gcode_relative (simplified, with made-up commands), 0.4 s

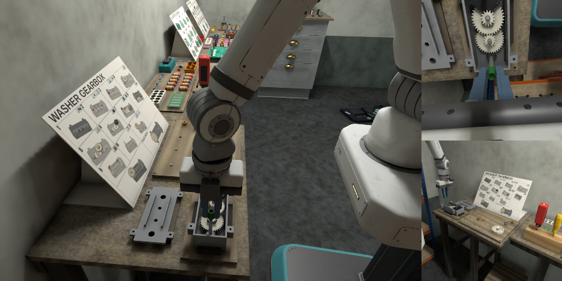R 484 232 98, 0 0 -100, -100 -8 0, 13. Base. Camera 429 581 517, 13 -81 -57, -99 -17 1

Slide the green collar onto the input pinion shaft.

G91 G1 X0.2 Y0.2 Z-11.1 A0.0 B0.0 C0.0 S8.5
